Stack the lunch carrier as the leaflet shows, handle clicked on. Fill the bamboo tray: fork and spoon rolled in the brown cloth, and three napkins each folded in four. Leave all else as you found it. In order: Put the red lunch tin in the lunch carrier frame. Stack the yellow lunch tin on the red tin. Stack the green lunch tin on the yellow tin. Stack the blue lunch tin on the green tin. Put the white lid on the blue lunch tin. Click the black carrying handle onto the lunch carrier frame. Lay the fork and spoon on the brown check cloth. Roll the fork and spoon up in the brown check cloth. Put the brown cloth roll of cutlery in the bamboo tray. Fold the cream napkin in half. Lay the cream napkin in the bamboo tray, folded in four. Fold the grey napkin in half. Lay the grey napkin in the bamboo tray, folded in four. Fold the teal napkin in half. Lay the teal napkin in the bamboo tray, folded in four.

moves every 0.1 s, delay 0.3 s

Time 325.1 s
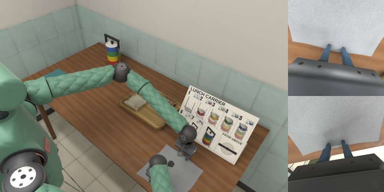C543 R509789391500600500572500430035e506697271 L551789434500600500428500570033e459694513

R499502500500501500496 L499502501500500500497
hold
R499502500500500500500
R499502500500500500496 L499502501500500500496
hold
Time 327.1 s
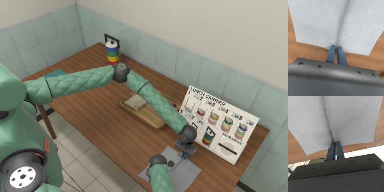C543 R509789391500600500571500430009e506698271 L551789434500600500428500570010e459694513

hold
R498502500
L499501501
hold
R499501500
L498502501
hold
hold
R499502500 L499501501
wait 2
L498502501
R498501500
hold
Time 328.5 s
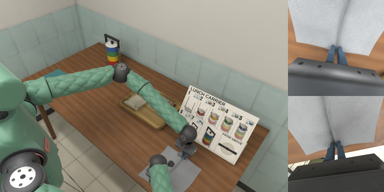C543 R509789391500600500571500430009e506698271 L551789434500600500428500570010e459695513

R499502500
L499501501
hold
R499501500
hold
L498502501
R499502500
hold
L499501500
R499501500
L498502501
hold
L499501501
R499502501
hold
hold
R499501500 L498502500
hold
hold
R499502500 L499501501
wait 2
R499501500
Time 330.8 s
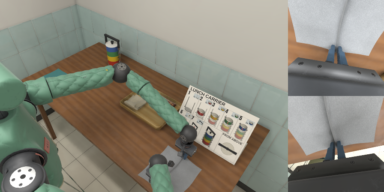C543 R509789391500600500571500430009e506698271 L551789434500600500428500570010e459695513

L498502500
hold
R499502500 L499501501
hold
R499501500500500500497 L498501500500500500497
hold
L499502501500500500497
R498502500
R498502500500500500497 L499501501
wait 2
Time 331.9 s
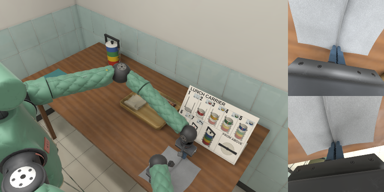C543 R509789391500600500571500430004e506698271 L551789434500600500428500570002e459695513

L499501501500500500506
R498501500
R498501500500500500506
hold
hold
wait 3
